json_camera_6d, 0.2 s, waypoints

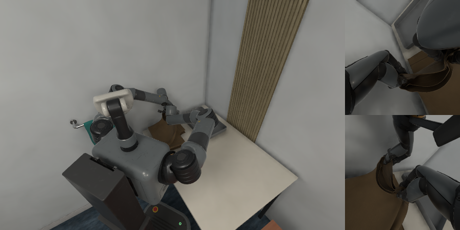R 1 35 1314, -5 71 71, 33 -65 68, 1, tips 18 34 124, 24 52 125, 6 51 126, -13 48 121. L -54 -28 1397, -30 75 59, -71 24 -66, 0, tips 13 -36 123, 24 -48 124, 6 -49 125, -13 -47 121. Base. Camera 1034, -8 -76 -64
{"right": {"position": [0.001, 0.035, 1.314], "rotation": [-0.941, -0.271, 0.203, 0.334, -0.655, 0.678], "gripper": 0.001, "thumb": [0.018, 0.034, 0.124], "index": [0.024, 0.052, 0.125], "middle": [0.006, 0.051, 0.126], "ring": [-0.013, 0.048, 0.121]}, "left": {"position": [-0.054, -0.028, 1.397], "rotation": [0.637, 0.615, -0.465, -0.712, 0.236, -0.662], "gripper": 0.000, "thumb": [0.013, -0.036, 0.123], "index": [0.024, -0.048, 0.124], "middle": [0.006, -0.049, 0.125], "ring": [-0.013, -0.047, 0.121]}, "base": [0.000, 0.000, 0.000]}

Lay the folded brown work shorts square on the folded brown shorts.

{"right": {"position": [0.009, 0.042, 1.323], "rotation": [-0.942, -0.269, 0.203, 0.333, -0.655, 0.678], "gripper": 0.000, "thumb": [0.022, 0.073, 0.105], "index": [0.022, 0.027, 0.113], "middle": [0.006, 0.037, 0.118], "ring": [-0.013, 0.048, 0.121]}, "left": {"position": [-0.046, -0.021, 1.409], "rotation": [0.636, 0.617, -0.464, -0.711, 0.236, -0.662], "gripper": 0.000, "thumb": [0.022, -0.073, 0.104], "index": [0.022, -0.026, 0.112], "middle": [0.006, -0.038, 0.118], "ring": [-0.012, -0.047, 0.121]}, "base": [0.000, 0.000, 0.000]}
